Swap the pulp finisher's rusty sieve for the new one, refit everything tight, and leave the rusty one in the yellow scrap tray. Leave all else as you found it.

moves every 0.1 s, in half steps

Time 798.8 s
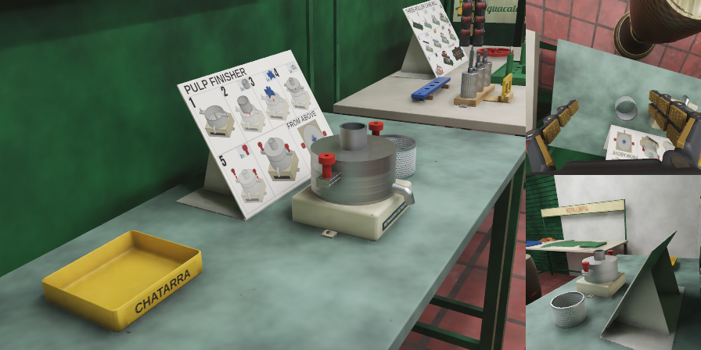C521 R611553569500600500472500404132e662433493

R501496497
B501503500
B505511500
B511523499
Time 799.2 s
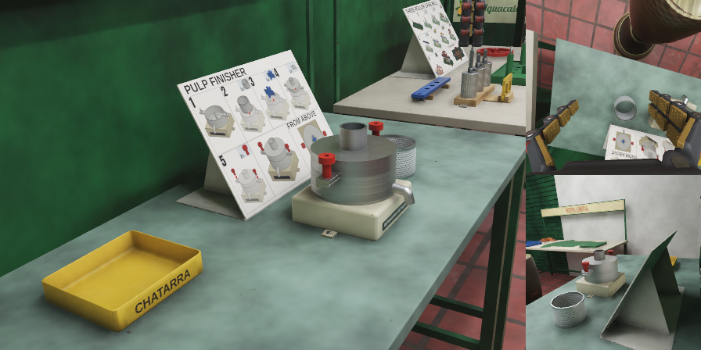C521 R610553567500600499472499404132e661433491

B516535499
B520545499
B524552499
B526558498
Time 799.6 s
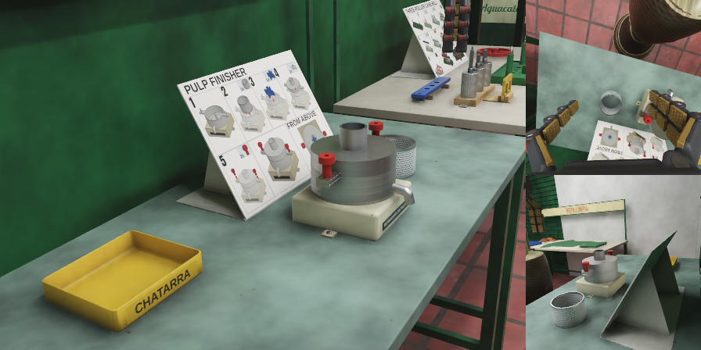C521 R596552551500600500472500404132e649433477

B528561498
B528562498
B527560499
R504498499 B524555499
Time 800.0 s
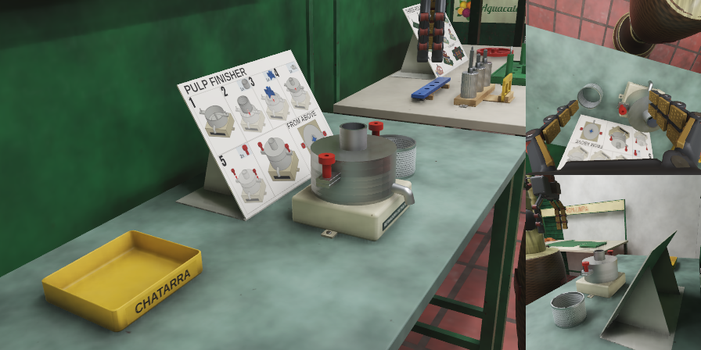C521 R578553530500600499471500404132e631433457

B522548499
B518539499
B513528499
B507516500
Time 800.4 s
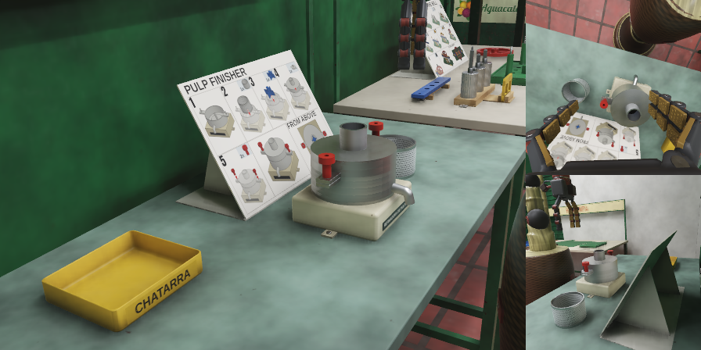C521 R569553519500600500471500404132e619433443

hold
hold
hold
hold
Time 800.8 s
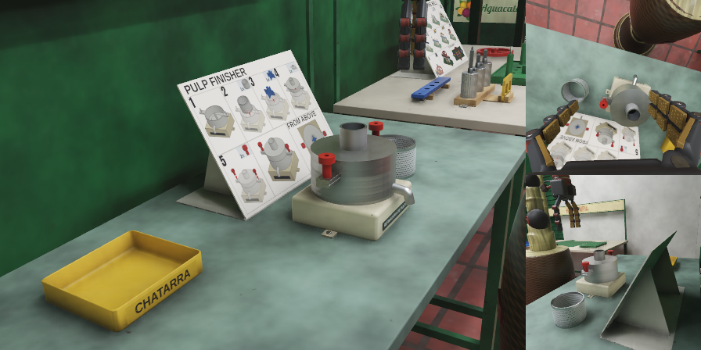C521 R569553519500600499471499404132e618433442

hold
R494500502500510500460
R492502509500526500460
R491508511500554500460
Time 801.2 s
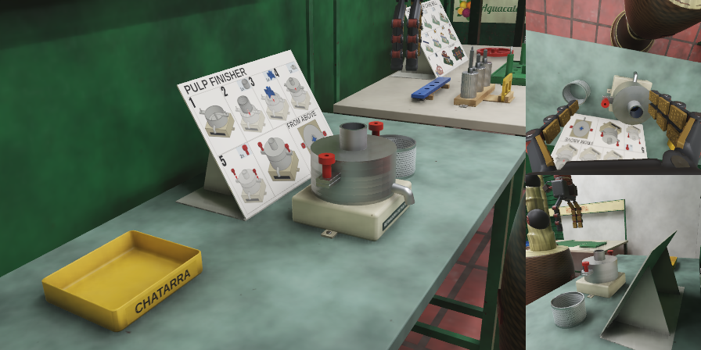C521 R567553520500600499459500409132e617433443

R489514512500580500500
R489516512502598499500
R489514512503604501460
R490512509503606501460
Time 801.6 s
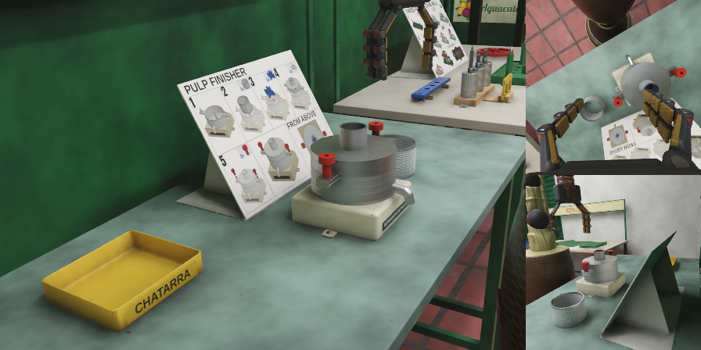C521 R564557523500600500410500457112e615434447

R492510507501606502460
R492508507500606500460
R492508507500606500460
R492508507501608502460
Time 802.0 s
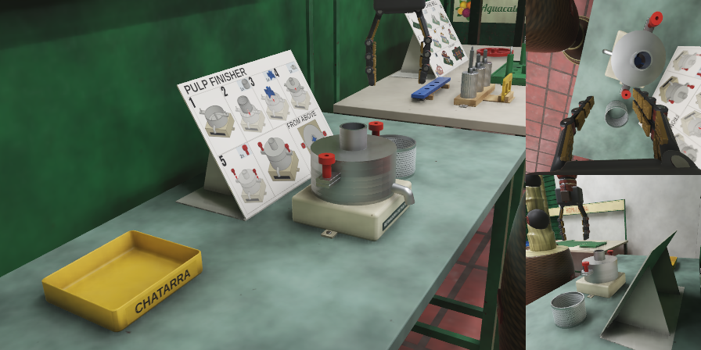C521 R563559524501600499402501522080e612435450

R492508507503608501466
R492508509503608501500
R490508509500606500500
R490508509500608500500
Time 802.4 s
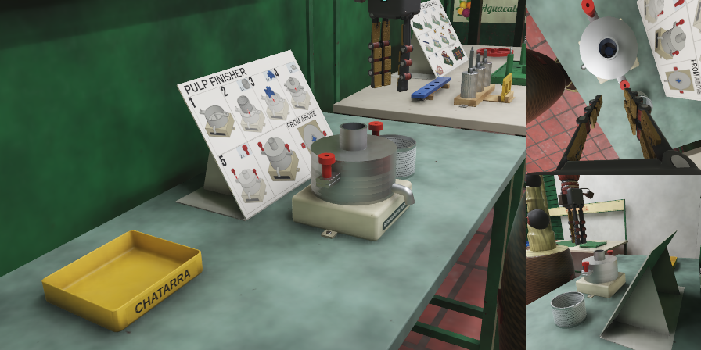C521 R561562527500600500445500584046e610437453

R488508510501608502500
R487508512503608501500
R485510513503604501500
R482516516500588500500
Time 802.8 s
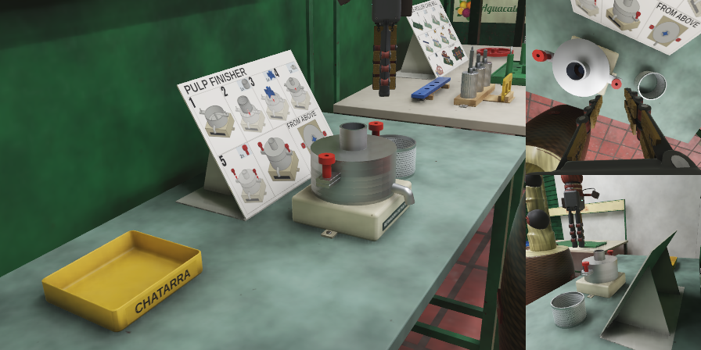C521 R557565530500600500527500596046e607438457

R483524518501566502500
R489530512501538502500
R497530503
R503518495
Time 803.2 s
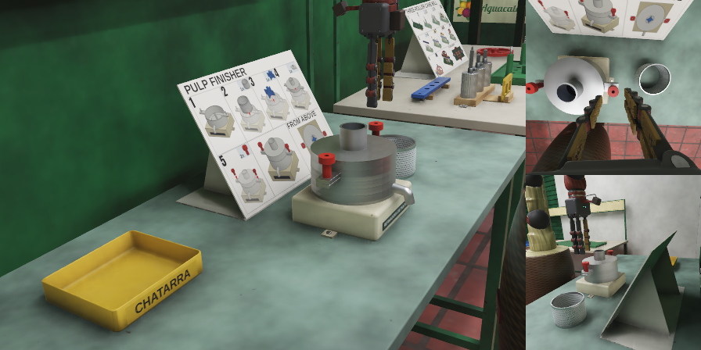C521 R555571533500600500548500588046e604441462

R503506495
hold
hold
hold
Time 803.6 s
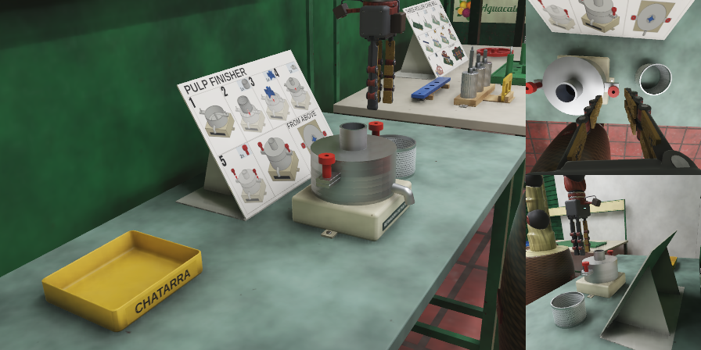C521 R555572532500600500548500588046e604441462

hold
hold
R503494495
R502494493
R503494495
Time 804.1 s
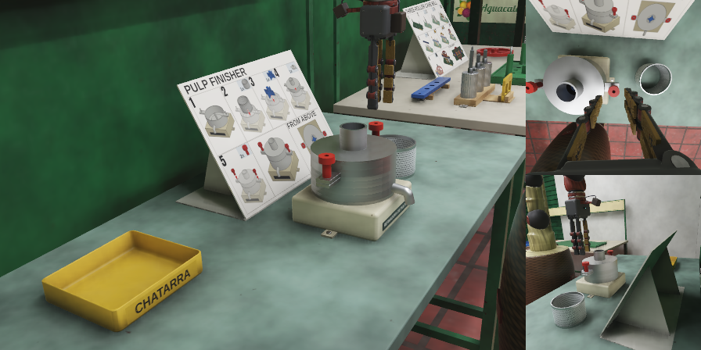C521 R555571532500600500548500588046e604441462

hold
hold
R501508497499492498500
R499522498501484497500
R499542498502478499500
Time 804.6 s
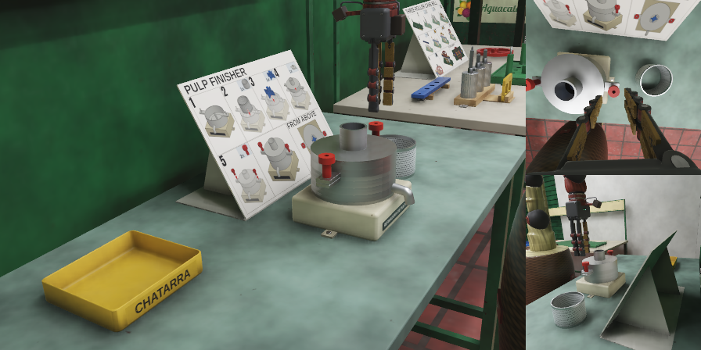C521 R555573532500600500545500589046e603442463

R499552498500476500474
R501544497500482500500
R501528497
R501510497
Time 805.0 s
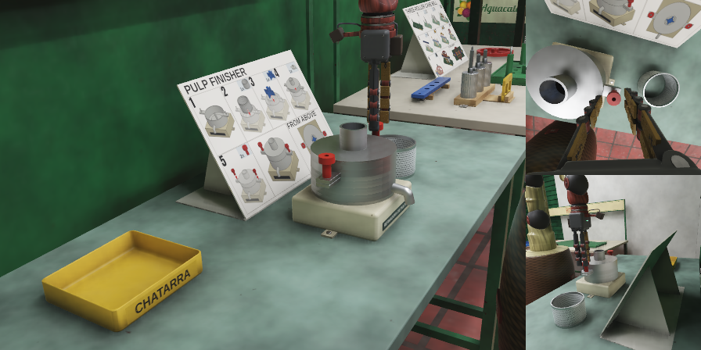C521 R555583532501600500532500595044e600445467

hold
hold
hold
hold
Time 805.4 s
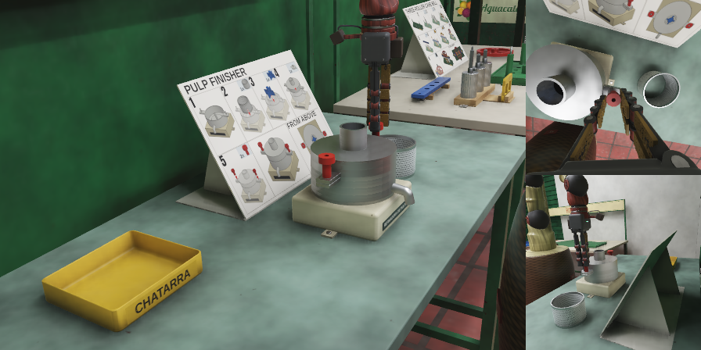C521 R555584532501600500532499595027e600445467

R501496496500454500500
R503496495500408500500
R503496495499384498490
R503496495499384498500
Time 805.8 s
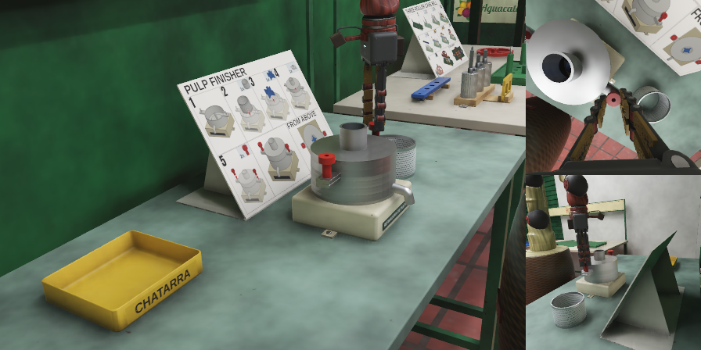C521 R555584533501600501482499598027e600445467

R503496497497382499500
R503496497497382499500
R505496496497382499500
R505496496497384499500
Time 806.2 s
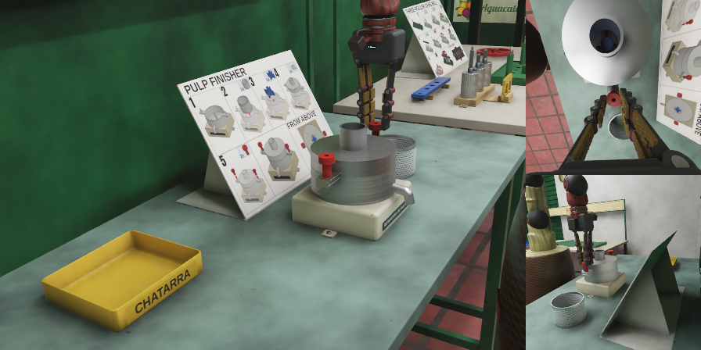C521 R555583533500600501415499553027e600445467

R505496496497382499500
R505496496499382496500
R505496496499384496500
R503496497499384496500
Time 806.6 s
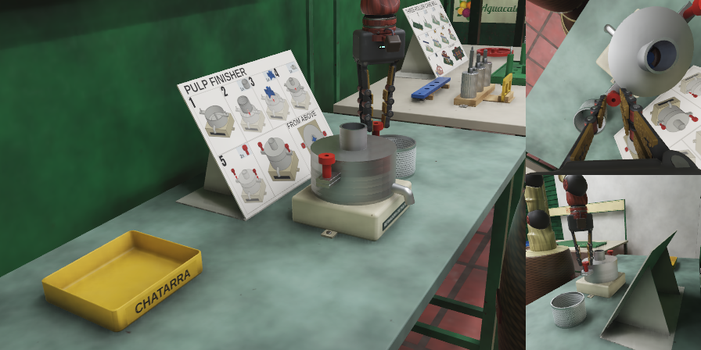C521 R555583533499600501404500473027e601445467

R503498497499384496500
R504498499499382496500
R504498499501382496500
R504498499501382496500
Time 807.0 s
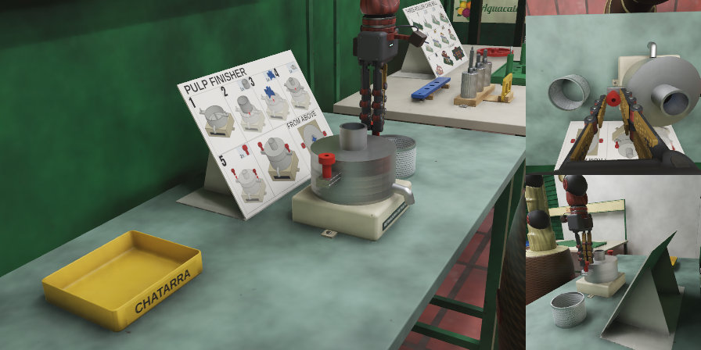C521 R554583533499600500455500411027e600445468

R504498499501384497500
R504498499501384497500
R504498499501384497500
R504498499501382497500
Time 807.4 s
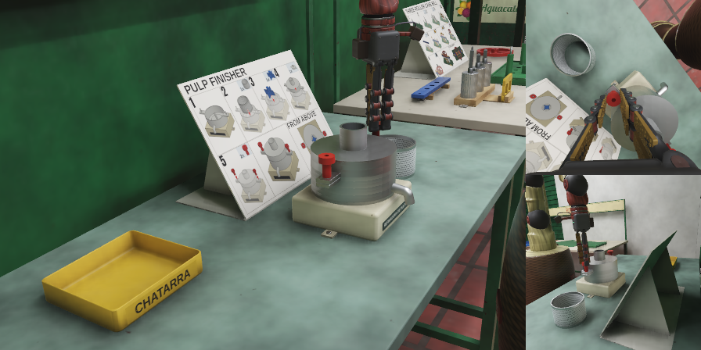C521 R554583533500600500535500406027e600445468

R502498499501382497500
R502498499501382497500
R502498499502384499500
R501498497500384500500
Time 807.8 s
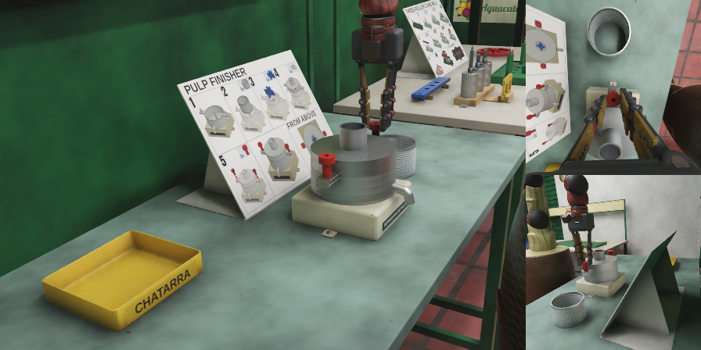C521 R554583532500600500593500463027e600445468

R501498497499384498500
R501498497499390498512
R504498499500428500500
R504498499502478499500
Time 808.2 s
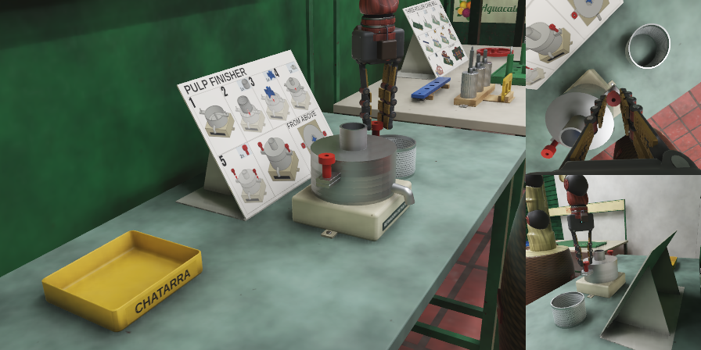C521 R555583532500600500594500533027e600445467

R504498499502536499500
R501496497500576500500
R501496497500602500500
R501496497500612500500
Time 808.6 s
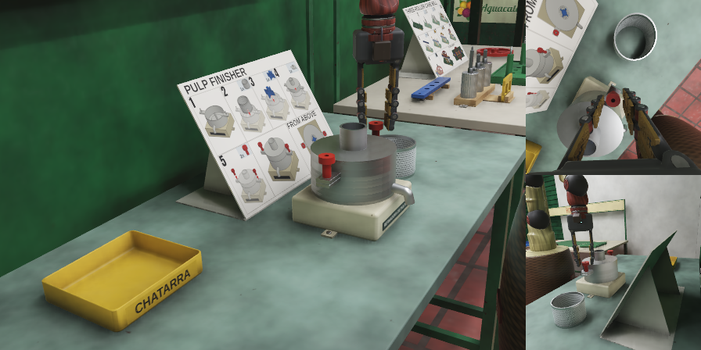C521 R555583533500600500600500500039e600445467

R501496497500616500500
R501496497503616501500
R503498497503616501500
R503498497500618500500
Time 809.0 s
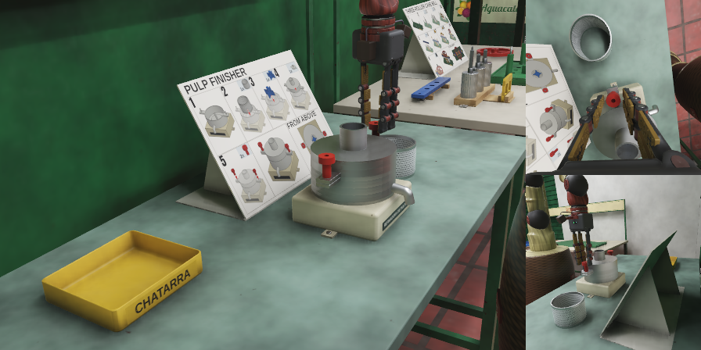C521 R555584533500600501560500420039e600445467

R501496497500618500500
R500496500500616500500
R501496497503616501500
R503496497503616501500
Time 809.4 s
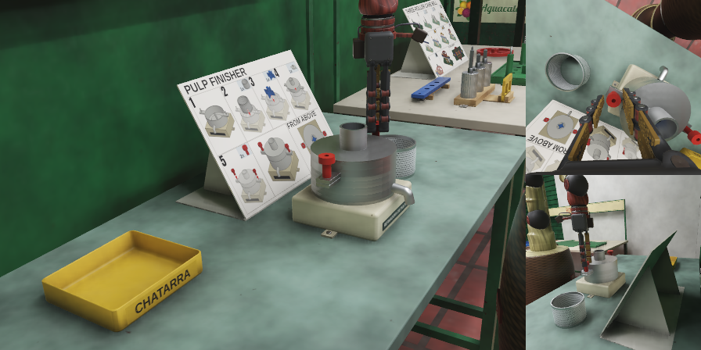C521 R555584533501600500481500402039e600445467

R503496495501616502500
R501496497501616502500
R501498497500616500500
R501498497500616500500
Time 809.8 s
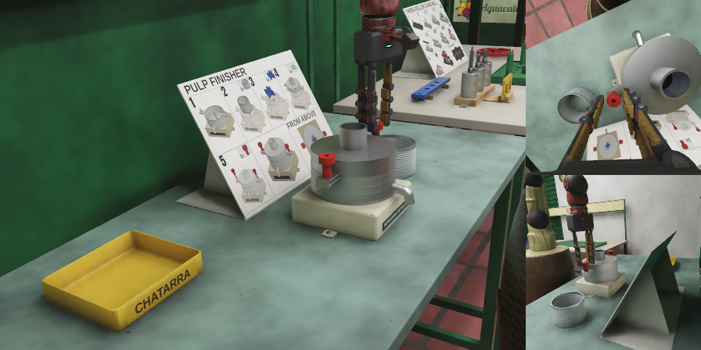C521 R555583533501600500415501447039e600445467

R501496497500616500500
R501496497501618502500
R501496497503618501500
R503496497503616501500
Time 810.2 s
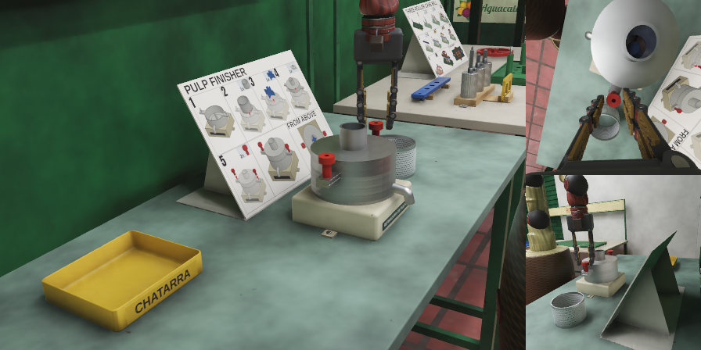C521 R555584533501600500404501528039e600446467

R501496497501616502500
R501496497501616502500
R501498497500616500500
R501496497500614500481
